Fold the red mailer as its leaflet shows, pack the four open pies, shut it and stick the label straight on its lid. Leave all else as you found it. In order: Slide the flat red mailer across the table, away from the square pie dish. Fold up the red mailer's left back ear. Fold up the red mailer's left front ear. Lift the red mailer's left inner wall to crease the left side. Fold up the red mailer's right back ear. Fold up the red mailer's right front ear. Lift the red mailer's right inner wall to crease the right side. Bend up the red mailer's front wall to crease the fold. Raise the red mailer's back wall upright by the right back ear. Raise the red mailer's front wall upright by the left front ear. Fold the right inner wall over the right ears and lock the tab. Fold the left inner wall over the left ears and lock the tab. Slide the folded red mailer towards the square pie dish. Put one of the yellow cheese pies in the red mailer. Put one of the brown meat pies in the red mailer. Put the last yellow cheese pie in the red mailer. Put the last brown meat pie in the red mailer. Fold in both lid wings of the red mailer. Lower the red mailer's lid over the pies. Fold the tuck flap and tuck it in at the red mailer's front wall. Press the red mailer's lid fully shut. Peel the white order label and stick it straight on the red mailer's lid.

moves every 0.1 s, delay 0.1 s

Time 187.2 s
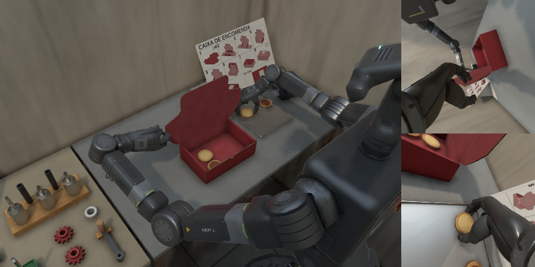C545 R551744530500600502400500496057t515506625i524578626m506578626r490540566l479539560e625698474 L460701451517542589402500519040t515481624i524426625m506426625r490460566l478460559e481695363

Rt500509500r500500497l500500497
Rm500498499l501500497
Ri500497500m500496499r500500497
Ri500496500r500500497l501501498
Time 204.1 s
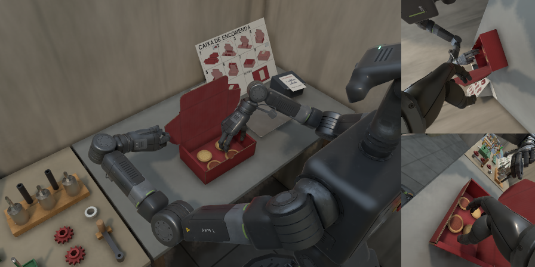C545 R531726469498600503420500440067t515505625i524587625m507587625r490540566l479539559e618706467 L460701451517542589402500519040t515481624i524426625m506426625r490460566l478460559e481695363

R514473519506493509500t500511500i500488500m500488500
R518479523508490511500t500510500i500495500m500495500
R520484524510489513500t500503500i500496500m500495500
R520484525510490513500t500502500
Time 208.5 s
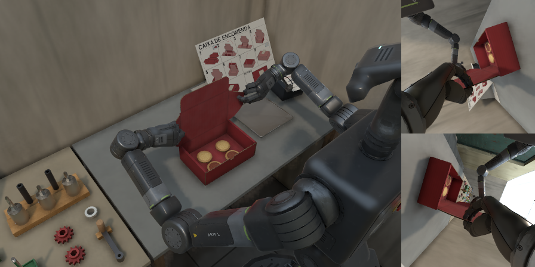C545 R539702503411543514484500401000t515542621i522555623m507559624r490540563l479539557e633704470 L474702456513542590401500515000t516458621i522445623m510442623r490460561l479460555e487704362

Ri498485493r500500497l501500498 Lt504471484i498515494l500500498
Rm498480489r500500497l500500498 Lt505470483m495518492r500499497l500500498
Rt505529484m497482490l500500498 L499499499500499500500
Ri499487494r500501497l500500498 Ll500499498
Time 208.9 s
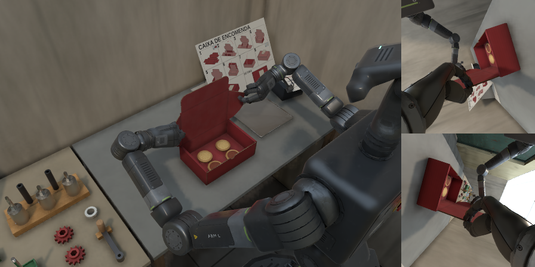C545 R540702503411543514484500401000t514541622i521553623m507557624r490540559l479540554e634705470 L475702455513542590401500514000t514458622i521446623m508443624r490459558l479459553e487704361

hold
Rl500501498 L500498498500499500500m497517490r499499499
hold
Rr499501499
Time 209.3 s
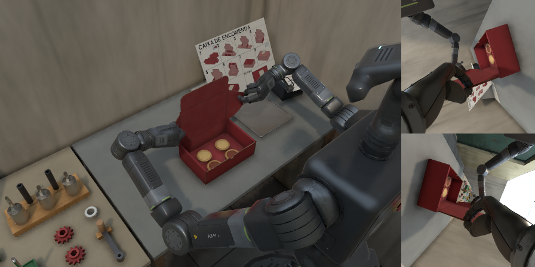C545 R540702503411543514484500401000t513541622i520553623m506557624r490541557l478541552e634705470 L475701455513542590401500514000t513458622i521447623m504443624r490458557l478458551e487704361

Lt508469483m501517491r500499499
R501499496500507501500 L503499498501494500500
R501500490501514502500r500502499l500501499 L508499496502487500500
R502500484501519503500 L514499494502482500500
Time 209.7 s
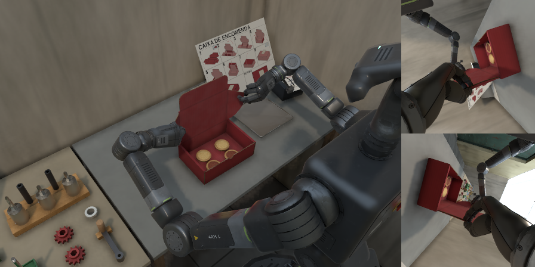C545 R539702502412542521477500403000t514541622i520553623m506557624r490542556l478541551e636707467 L476702455507542591400500508000t513459622i521447623m501444624r490457556l478458551e489707358

R501498482501521503500t507531483i499485493m499481490 L516498494503480500500
R499498482501521504500 L516498496503481501500
R496499484502521504500 L515499499503481502500
R494500484502520504500i503484493 L515500501503482503500
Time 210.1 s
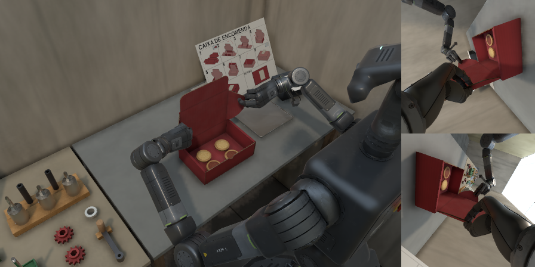C545 R539702496420538546451501413000t513540622i517552622m505555624r490543556l478542551e644715458 L480701454483539591402498482000t514459622i521447623m501445624r490457556l478458551e496716350

R492499484502520504500 L516500502504482503500
R490499484503520504500 L517500503504482504500
R488499484504520505500 L517500505503482506500t506469482i499515493m504513492
R489500484504518505500t506532483i502484492m499485491 L517500507502483507500
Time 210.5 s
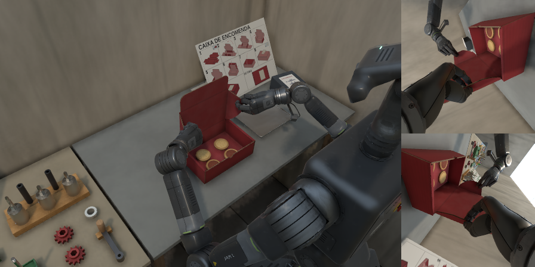C545 R536702491433532567429501429000t514540622i518552623m505553623r490543556l478542551e643722447 L485702455459533585409494458000t515458622i521446623m502447623r490457556l478458551e506723346

R492502484504515504500 L517500508502484508500
R498505484503510503500 L516502504502487509500t504469483i497516492m502511494
R505509484503505502500e503511471 L515505498501492510500
R510514484502501501500t503531483i499485492e514507476 L513509491501497512500
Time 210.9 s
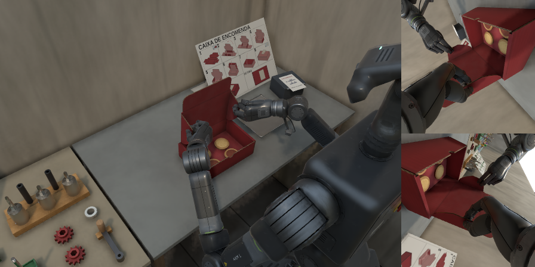C545 R535703486443526578419499441000t515541622i521553623m508553623r490543556l478542551e640728434 L491702456441525576419485443000t517457622i517446623m506447623r490457556l478458551e516727346

R511516484502499501500e518505479 L512511488501500513500t502471483i503518491
R510518485502499500500e520503481 L511513486501502513500
R509519487502500500500 L510514487501503512500
R508521488501500500500 L509516488501503512500t499471483m499509495
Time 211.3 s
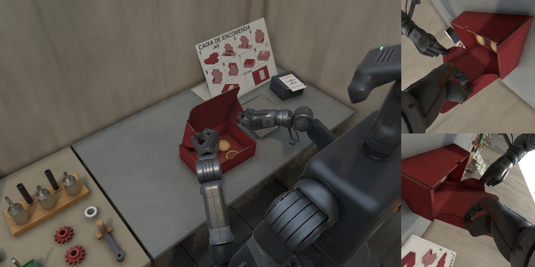C545 R539708480443522579419500441000t514541622i521553623m508553623r490543556l478542551e647730427 L495706451438514578422473443000t518457622i519445624m506448622r490457556l478458551e519729336

R508522489501499500500 L509517489501503512500
R505518492501499500500 L508518490501503513500
R502512496 L508518491500503512500t498472484i501520490m499507497
L505514494500502509500
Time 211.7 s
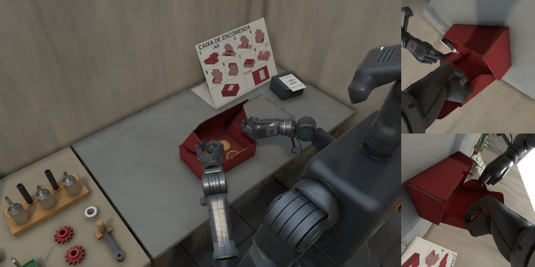C545 R542714477442520579419500441000t514541622i521553623m508552623r490543556l478542551e653730422 L498712446440501580426461445000t518457622i519444624m506449622r490457556l478458551e520728326

R499502501 Lt497471483e504500493
hold
Rt505531483i498484491 L500505501t495471483m501504498
hold
